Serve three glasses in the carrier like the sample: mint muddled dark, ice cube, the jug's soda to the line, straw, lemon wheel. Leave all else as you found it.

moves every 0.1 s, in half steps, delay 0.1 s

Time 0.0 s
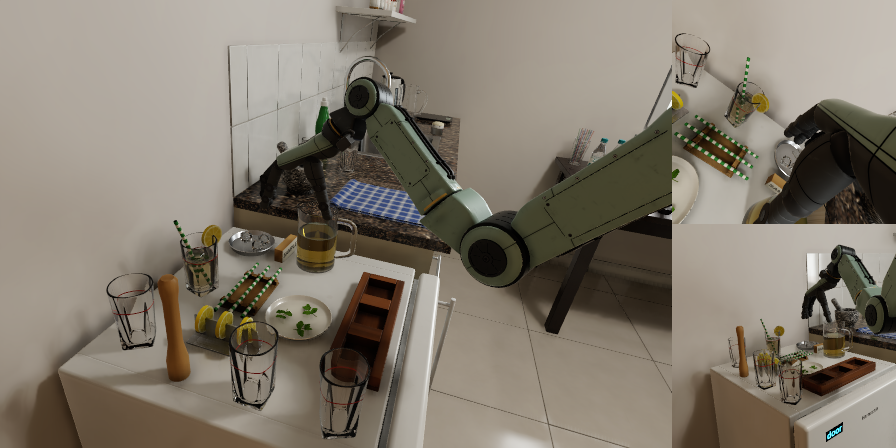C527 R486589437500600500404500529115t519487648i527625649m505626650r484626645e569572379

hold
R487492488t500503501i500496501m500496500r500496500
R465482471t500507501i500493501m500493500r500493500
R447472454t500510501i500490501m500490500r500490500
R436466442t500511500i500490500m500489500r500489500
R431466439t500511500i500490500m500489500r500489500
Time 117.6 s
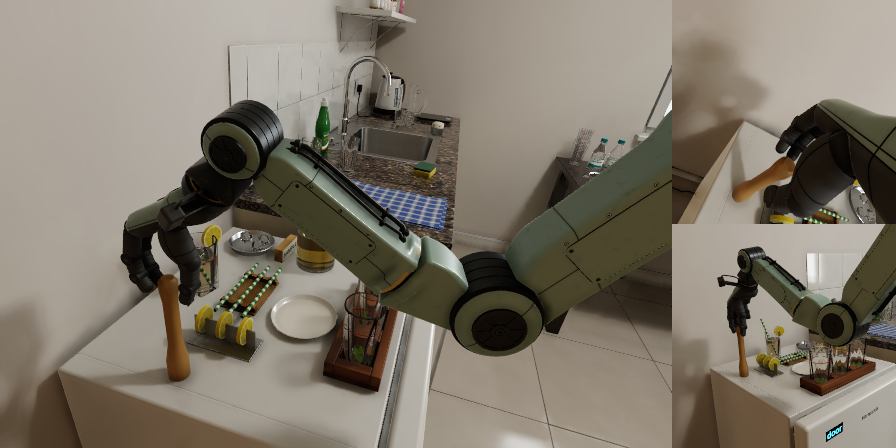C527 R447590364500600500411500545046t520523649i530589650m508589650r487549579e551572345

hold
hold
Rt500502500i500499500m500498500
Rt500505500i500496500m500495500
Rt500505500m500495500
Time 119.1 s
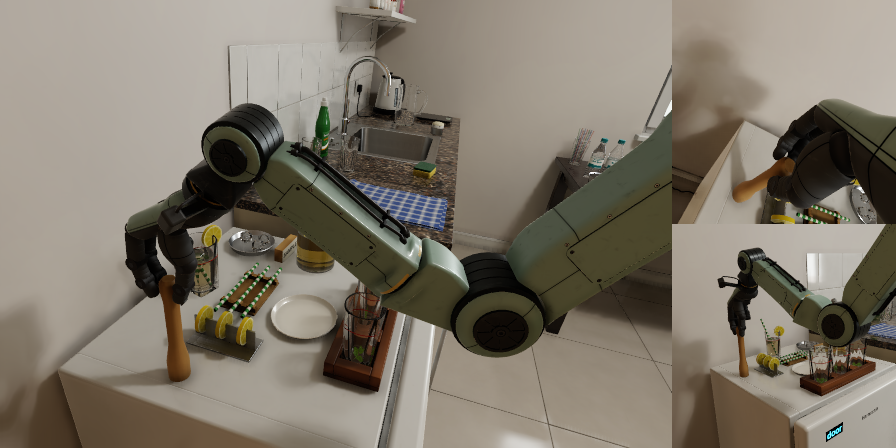C527 R447590364500600500411500545020t520535649i530576650m508573651r487549579e552573344

Rt500500499i500496500
Ri500496500
Ri500495500
Rt500504500i500499500m500498500
Rt501510498i500498499m500496499r500500497
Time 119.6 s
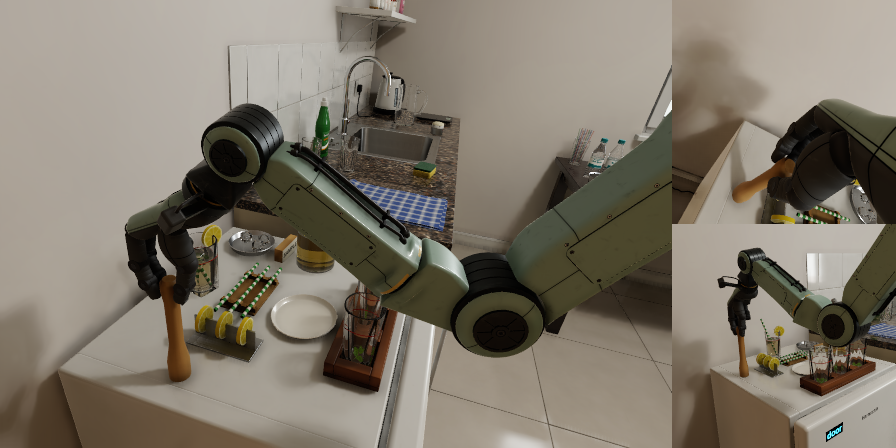C527 R447590364500600500411500545019t519534648i531571650m508574650r487549579e552573344

Rt501514497i499496498m500494498r500500496
hold
Rt501512497i499494498m499493497r500500497
Rr500500497
Rr500500497
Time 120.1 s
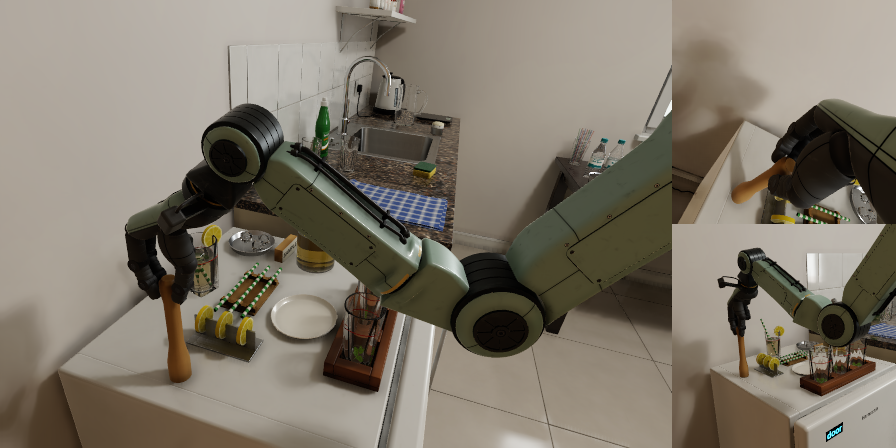C527 R447590364500600500411500545016t520537648i531571650m508573650r487549575e552573344

R500496500r500500497
R500480500r500501497
R500464500
R500474500r500501497
R500492500
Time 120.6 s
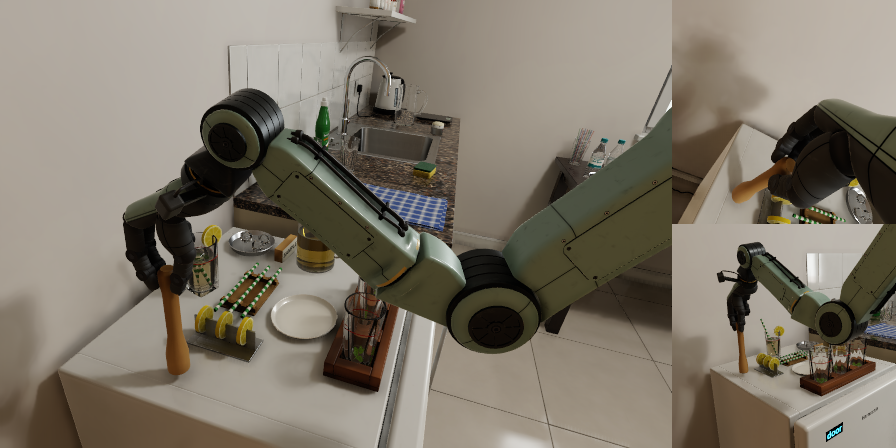C527 R447586364500600500411500545015t520537648i531570650m507573650r487550570e550572345

Rt501513496i499494498m500492497r500501498
R500498500t501515496i499493498m500491497r499502499
Rt501517495i498492497r499502499
R502490500m500490496e500492500
R502478500e500478500
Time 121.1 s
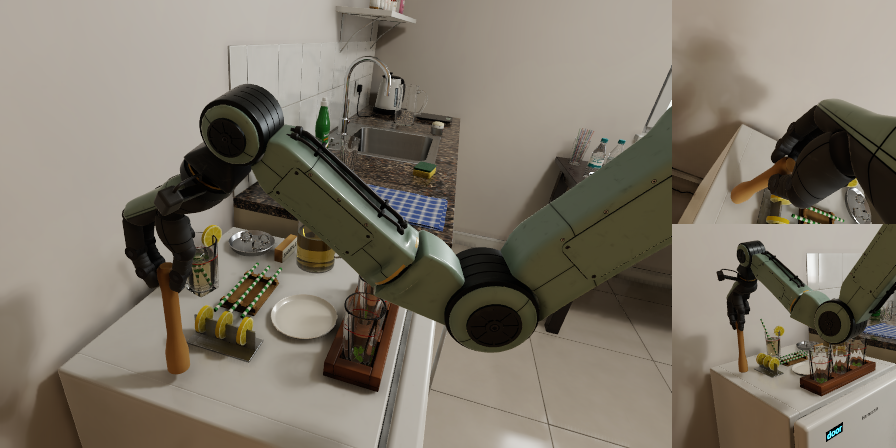C527 R447585364500600500411500545015t520538648i531570650m508573650r486552568e550571345

R500464500e500464500
R500452500e498456500
R500446500e496454501
R500450500e496456501
R500458500e500460500
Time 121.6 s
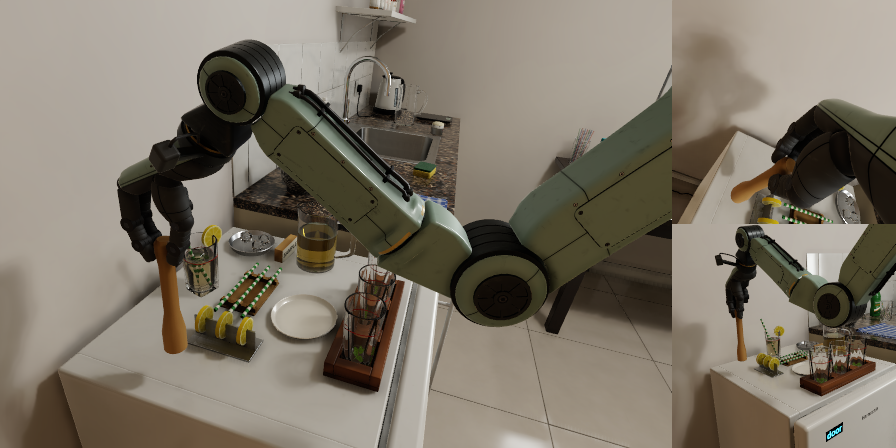C527 R447573364500600500411500545015t520538648i530570649m508573650r486552568e549562345

R500462500e502460500
R500458502e500458500
R500458502e500458500
R500460500e502460500
R500464500e502462500
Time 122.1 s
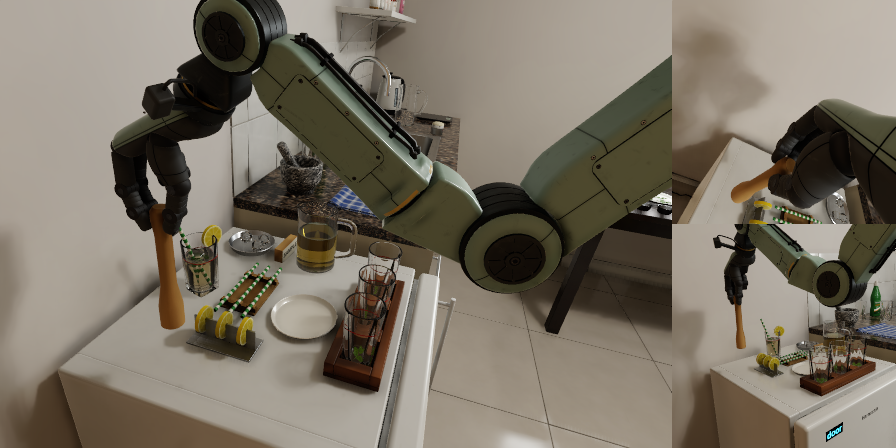C527 R447562364500600500411500545015t520538648i530570649m508573650r486552568e549550345

R500474500e506466499
R500488500e506482499
hold
hold
hold
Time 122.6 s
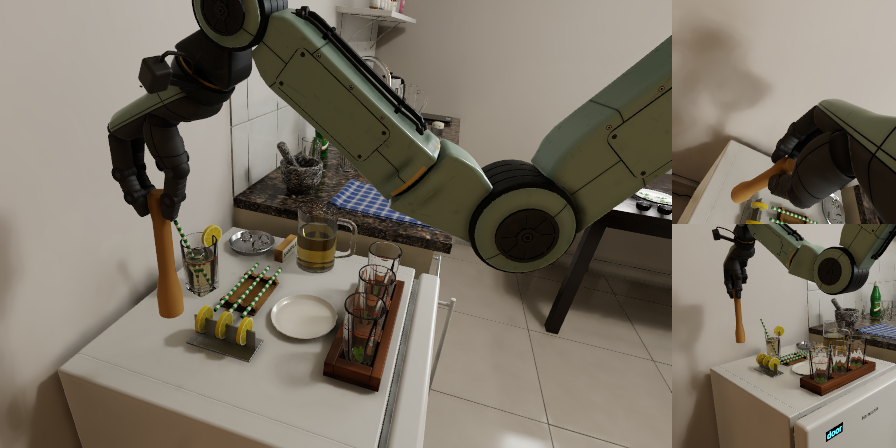C527 R447558364500600500411500545015t520538648i530570649m508573650r486552568e550543345

hold
R528496516
R557496537
R574498549
R582496556
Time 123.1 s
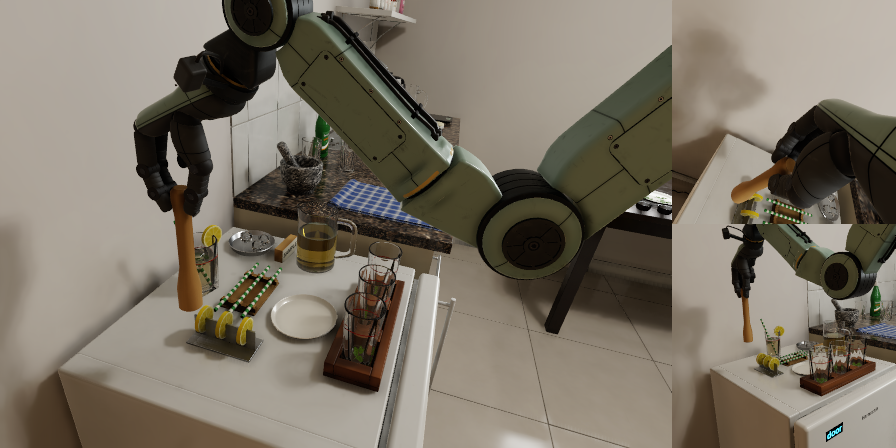C527 R455557369500600500411500545015t520538648i530570649m508573650r486552568e554546346

R586496557t500517495i499493498
R584498555
R584498555
R584496557
R586496557
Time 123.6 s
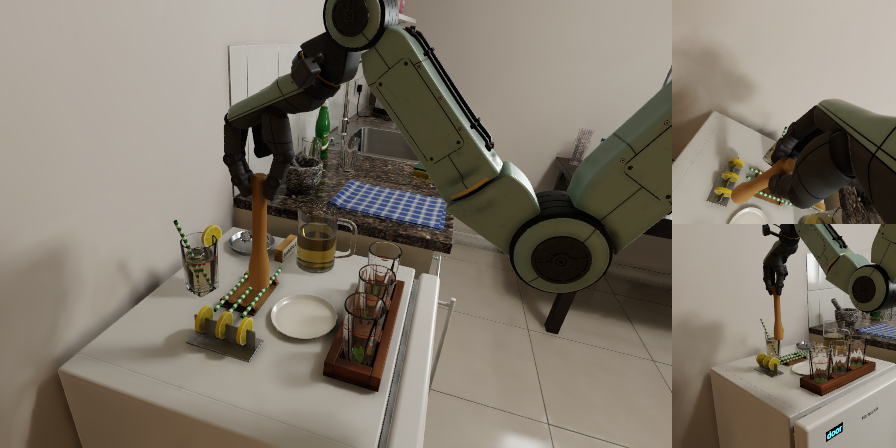C527 R478556385499600500411499545015t519538648i531570650m508573650r486552568e569553352

R584498557
R584498557
R584496555502500498500
R584496555
R584498555
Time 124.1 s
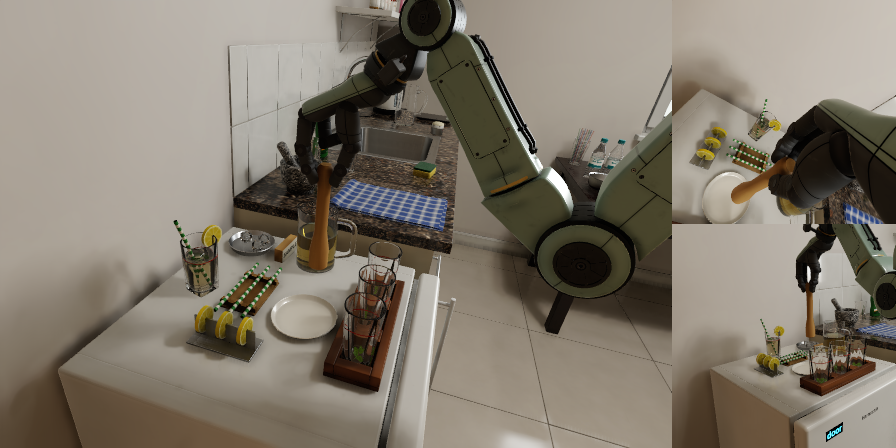C527 R502555400499600500411499545015t519538648i531570650m508573650r486552568e581557356

R584498557
R584498557
R584496555
R581496552
R567498545
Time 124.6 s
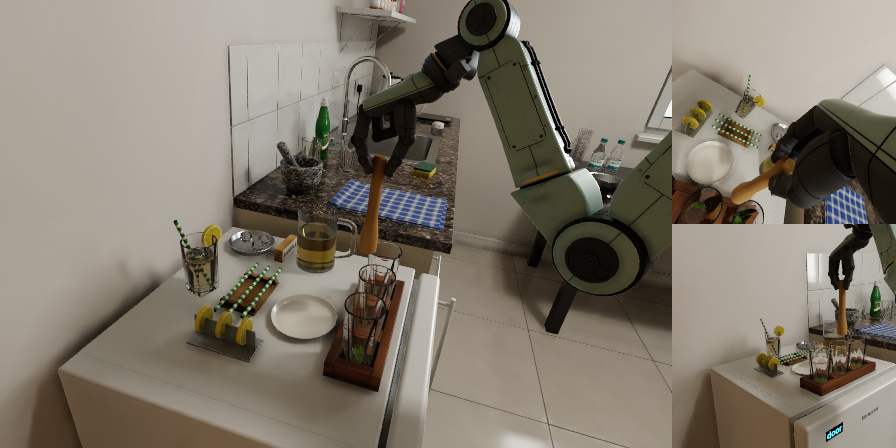C527 R525555416499600500411499545015t519538648i531570650m508573650r486552568e591559359

R548498532
R524498517
R508500507
R500500500
hold
